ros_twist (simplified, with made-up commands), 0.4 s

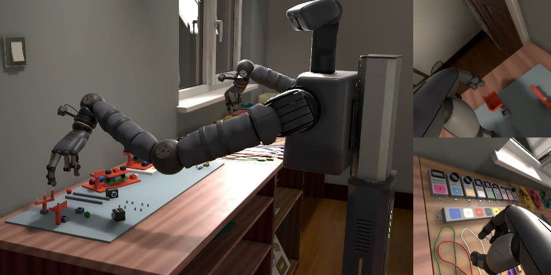R 572 -499 210, -4 -8 -100, 81 -59 1, 13, tips 15 27 124, 15 66 126, 7 44 74, -10 40 66, -22 39 60. L 658 417 140, 4 1 -100, 4 -100 -1, 86, tips 15 3 124, 24 -96 126, 7 -100 126, -10 -40 66, -21 -39 59. Base. Camera -346 1424 551, 47 -86 -21, -88 -48 2

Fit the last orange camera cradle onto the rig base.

right_twist: {linear: {x: 0.000, y: 0.000, z: 0.000}, angular: {x: 0.00, y: 0.00, z: 0.00}}
right_gripper: {position: 0.012}
right_thumb: {thumb_x: 0.000, thumb_y: 0.000, thumb_z: 0.000}
right_index: {index_x: 0.000, index_y: 0.000, index_z: 0.000}
right_middle: {middle_x: 0.000, middle_y: 0.000, middle_z: 0.000}
right_ring: {ring_x: 0.000, ring_y: 0.000, ring_z: 0.000}
right_little: {little_x: 0.000, little_y: 0.000, little_z: 0.000}
left_twist: {linear: {x: -0.016, y: 0.026, z: -0.026}, angular: {x: 0.05, y: 0.01, z: -1.08}}
left_gripper: {position: 0.048}
left_thumb: {thumb_x: 0.000, thumb_y: -0.038, thumb_z: -0.001}
left_index: {index_x: 0.000, index_y: 0.027, index_z: -0.001}
left_middle: {middle_x: 0.000, middle_y: 0.032, middle_z: 0.000}
left_ring: {ring_x: 0.000, ring_y: 0.000, ring_z: 0.000}
left_little: {little_x: 0.000, little_y: 0.000, little_z: 0.000}
cmd_vel: {linear: {x: 0.000, y: 0.000}, angular: {z: 0.000}}
